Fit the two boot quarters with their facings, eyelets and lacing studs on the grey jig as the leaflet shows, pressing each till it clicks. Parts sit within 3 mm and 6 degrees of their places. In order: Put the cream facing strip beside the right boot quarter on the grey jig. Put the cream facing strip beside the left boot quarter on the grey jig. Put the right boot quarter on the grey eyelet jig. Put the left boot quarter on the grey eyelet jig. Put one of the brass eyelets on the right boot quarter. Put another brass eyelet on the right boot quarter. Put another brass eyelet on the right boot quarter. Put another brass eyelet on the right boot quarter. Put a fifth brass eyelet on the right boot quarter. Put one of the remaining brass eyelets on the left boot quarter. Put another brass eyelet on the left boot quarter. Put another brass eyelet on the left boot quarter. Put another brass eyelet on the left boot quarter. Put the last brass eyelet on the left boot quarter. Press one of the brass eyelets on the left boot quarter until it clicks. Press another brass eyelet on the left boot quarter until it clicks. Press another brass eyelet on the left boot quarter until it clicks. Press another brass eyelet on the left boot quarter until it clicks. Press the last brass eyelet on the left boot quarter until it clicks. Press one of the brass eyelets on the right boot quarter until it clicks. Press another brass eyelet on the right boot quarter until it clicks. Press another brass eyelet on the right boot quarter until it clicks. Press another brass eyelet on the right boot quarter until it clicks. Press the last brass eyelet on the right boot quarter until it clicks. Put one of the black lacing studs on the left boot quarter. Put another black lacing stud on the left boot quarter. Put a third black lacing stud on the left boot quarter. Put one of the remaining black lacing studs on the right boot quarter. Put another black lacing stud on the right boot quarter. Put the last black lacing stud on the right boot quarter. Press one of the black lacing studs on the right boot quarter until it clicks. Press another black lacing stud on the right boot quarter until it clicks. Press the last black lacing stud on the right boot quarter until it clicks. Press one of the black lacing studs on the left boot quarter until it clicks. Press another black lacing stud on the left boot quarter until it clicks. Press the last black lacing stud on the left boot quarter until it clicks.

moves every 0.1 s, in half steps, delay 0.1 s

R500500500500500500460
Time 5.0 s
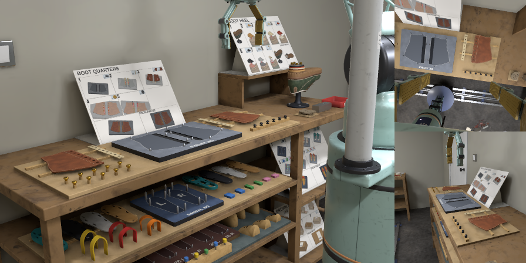C515 R541536678500600500572500569176e578390585

R494510508500500500460
R486524518500500500460
R474542530500500500460
R469552537500500500460
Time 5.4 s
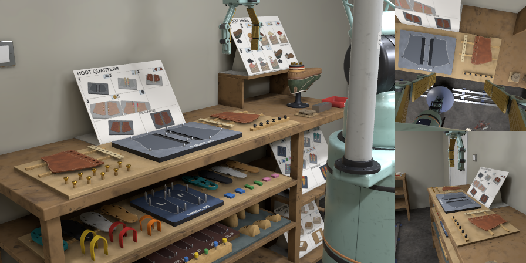C515 R538539681500600500572500569143e576391587

R464562543500500500460
R462570547502500501460
R461576549502500501460
R461576549504502502460
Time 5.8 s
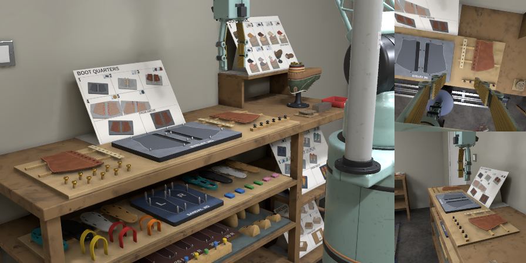C515 R530553690501600499572500569086e569400600

R460578548504502502460
R461580544504500502472
R464582543
R469584541
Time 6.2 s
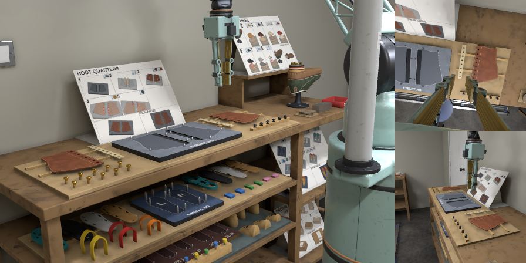C515 R522571701501600498573500569036e561413614

R474588534
R476592529
R483586519
R491572511
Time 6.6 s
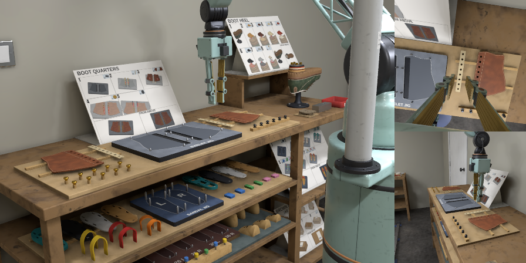C515 R516590707501600498573500568036e554427626

R498554505
R499538502
R500524500
R500512500
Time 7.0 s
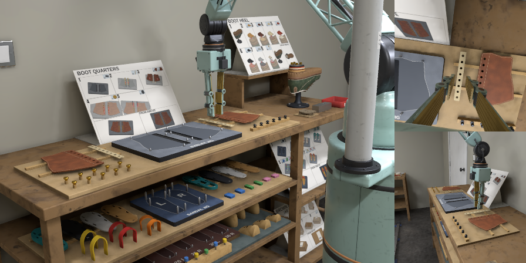C515 R515601709501600499573500568036e551434632

R500504500
hold
R500502500
hold
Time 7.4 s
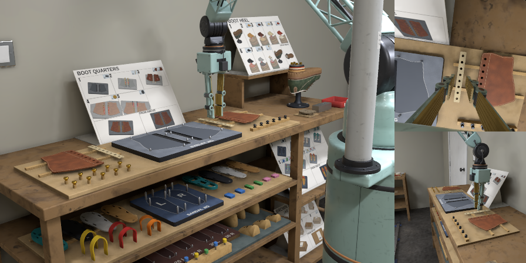C515 R515602709500600500573500569036e551435632

hold
hold
R501516498
R501532498
R498534499
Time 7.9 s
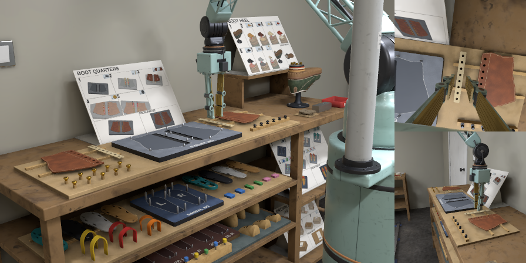C515 R515603708500600500573500569036e550435633

R498522499
R500510500
hold
hold
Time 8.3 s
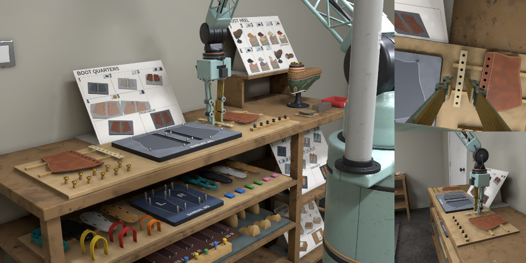C515 R515609708500600500573500568036e549439635

hold
R500502500499500502479
hold
R500500500
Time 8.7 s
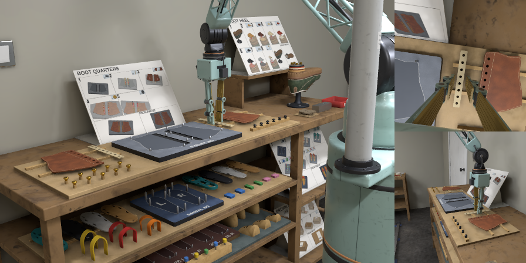C515 R515609708500600500573500569035e550439635

hold
hold
hold
R500482500
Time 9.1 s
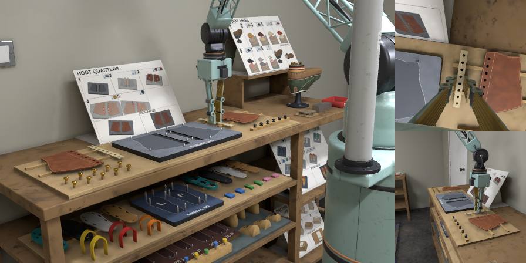C515 R515609708499600500573501569021e550438635

R498464495
R487454475
R470458454
R453466432
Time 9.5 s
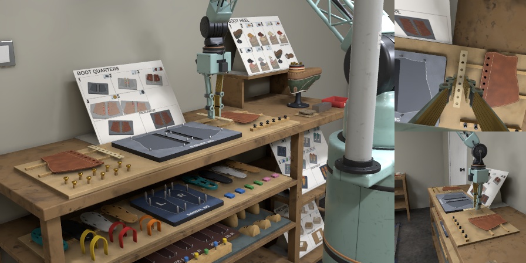C515 R513602705499600500573501568021e550434631

R446476418
R443486412
R443490410
R443496410
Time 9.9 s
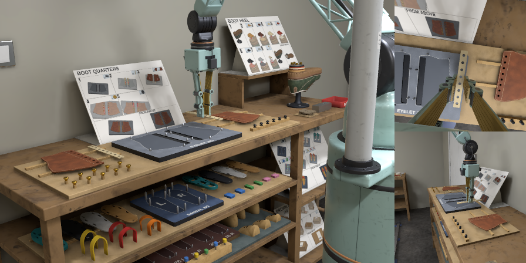C515 R502597687500600502573499568021e544425620

R443500412
R443504412
R446510413
R454516425
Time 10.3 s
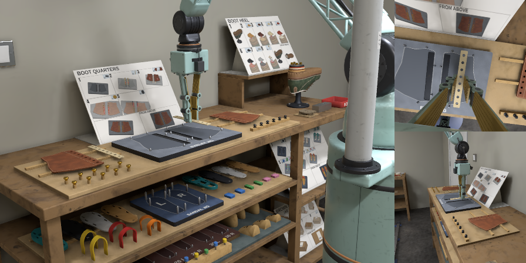C515 R489597667500600501573499568021e535421609

R463522445
R481526470
R493526491
R500518500
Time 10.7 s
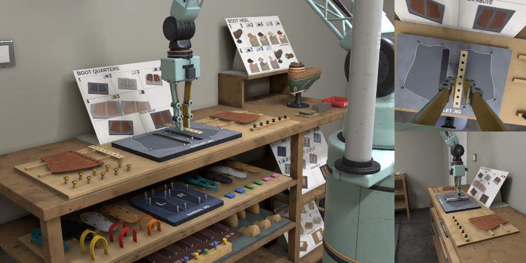C515 R483602657500600501573499569021e528421604

R501512503
hold
R499502502
hold
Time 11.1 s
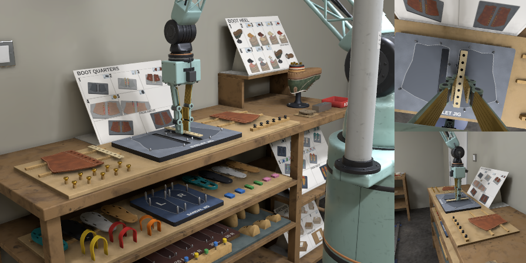C515 R483604657499600500573501568021e528423606

R500500500
hold
hold
hold
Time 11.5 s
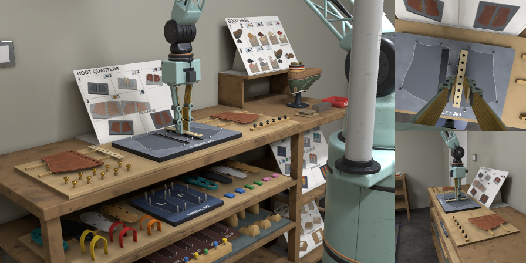C515 R483604657499600500573501569021e528423606

R499504497504500502500
R499510497505500504500
R499510497
R501508498502500501500
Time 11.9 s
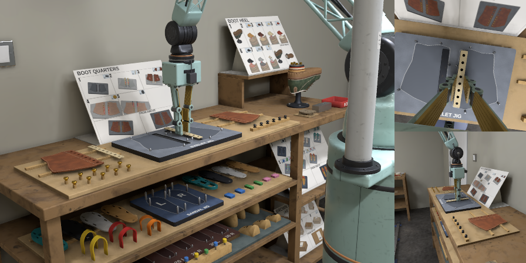C515 R483605657498600502573500569021e528423605

R503504499
R503502497
hold
hold
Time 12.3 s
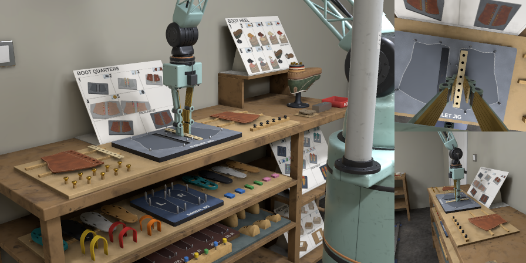C515 R483606656498600502573500569021e528423605

hold
R500500500500500500510
R500500500500500500506
hold
hold
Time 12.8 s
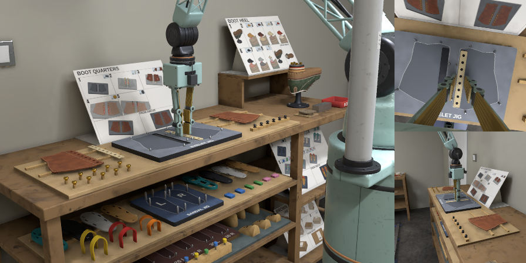C515 R483606656498600502573500569032e528423605

hold
hold
R500500500500500500472
hold
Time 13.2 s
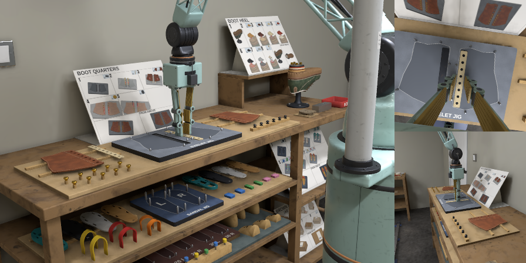C515 R483606656498600502573500569025e528423605

hold
hold
R500504500498500499500
R500510500497500497500
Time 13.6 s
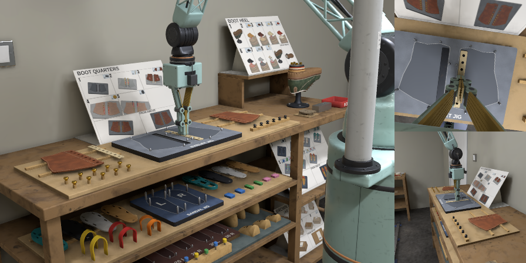C515 R483606656498600502573500569000e527423605

R500518500495500496500
R500530500
R500534500
R500536500
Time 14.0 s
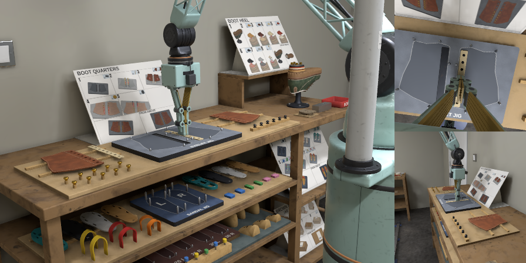C515 R483607656500600499573500569000e526425607

R500528500
R500516500
R500510500
hold
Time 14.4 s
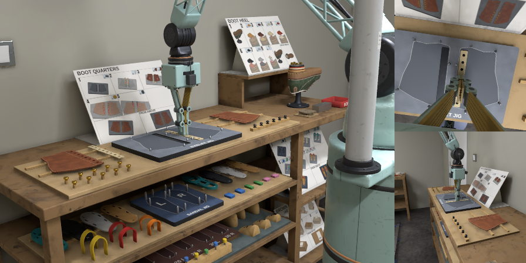C515 R483607656500600500573500569000e526425607

hold
R500508500
R499508502
hold
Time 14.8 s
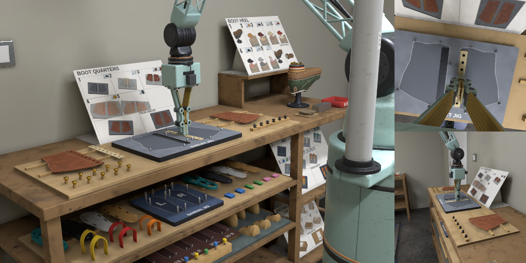C515 R483607656500600500573500569000e527425606

R497508503
hold
R494508504
hold
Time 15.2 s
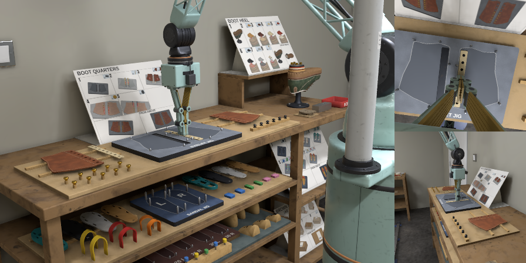C515 R483607657501600499573500569000e526425607

hold
hold
R500510500
R500516500
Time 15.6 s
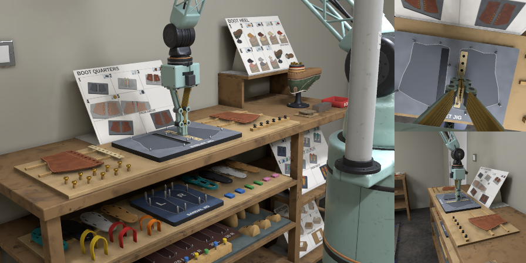C515 R482607657500600500573500569000e526425607

R500524500
R500530500
R500532500
R500530500
R500520500
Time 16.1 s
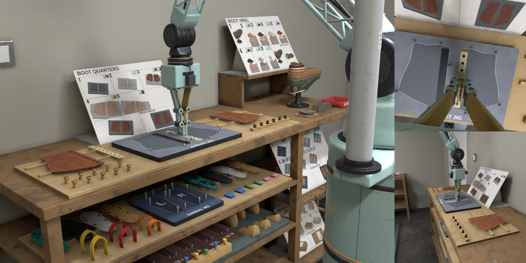C515 R483607657500600500573500569000e526425607

R500508500
R500506500
hold
hold
R500488500500500500530
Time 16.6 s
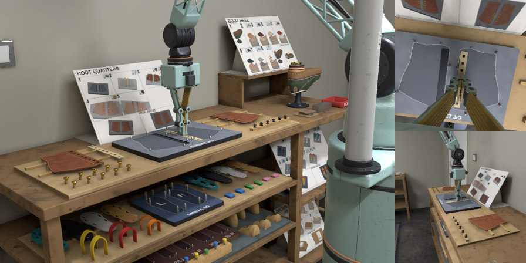C515 R482607657500600500573500569000e526425607

R496470498
R478452486
R455450474
R431460457
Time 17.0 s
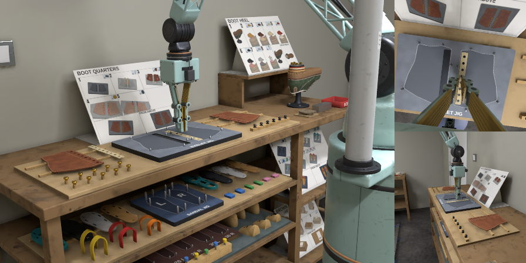C515 R481601656499600500573500568013e527422603

R418472449
R408482445
R408486445
R408492445
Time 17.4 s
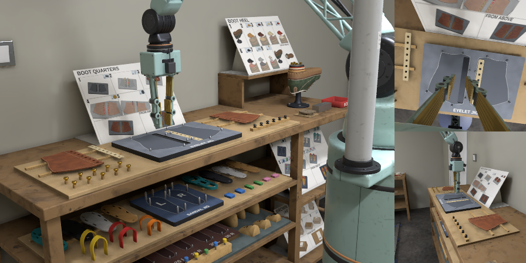C515 R464594645501600501573499568036e520420593

R409496443
R408500445
R408502445
R408506445
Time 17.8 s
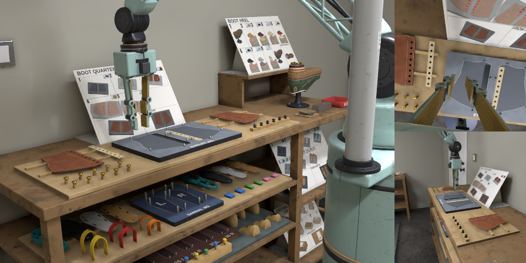C515 R444593633501600501573499568036e509423585

R410510446
R419516451
R433522458
R457528473
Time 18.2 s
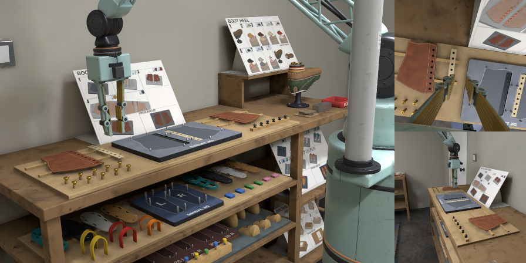C515 R425595621502600501573499568036e498429578

R479534489
R493530497
R498520499
hold
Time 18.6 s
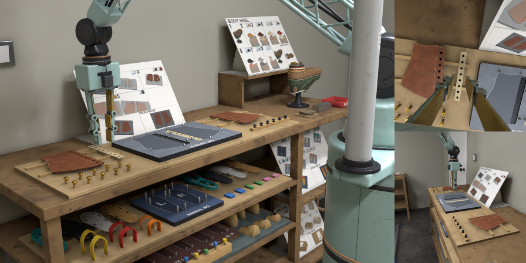C515 R418601617501600500573499569036e492434577

hold
hold
hold
R502518501
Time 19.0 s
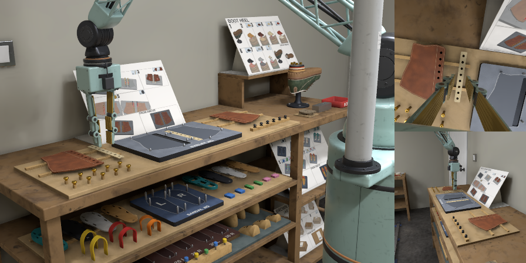C515 R418602617500600500573500569036e492434577

R502534501
R502536501
R500522500
hold
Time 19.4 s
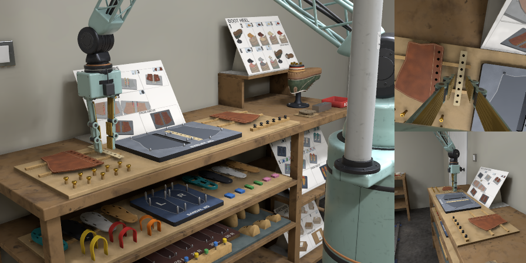C515 R419607618500600500573500569036e490438578

R500504500
hold
hold
R500500500500500500479
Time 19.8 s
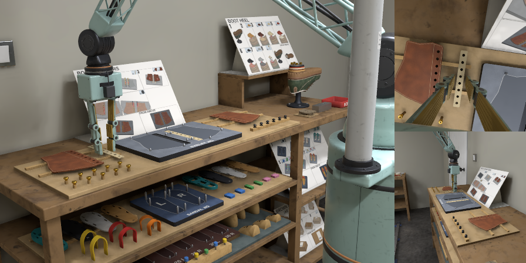C515 R419609618500600500573500569036e490438579

R500500500
hold
hold
hold
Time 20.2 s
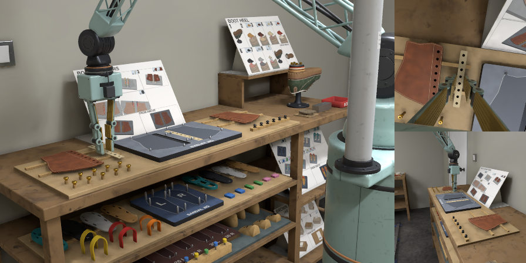C515 R419609618500600500573500569021e490438579

hold
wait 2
R500482500
R504464502
R523454512
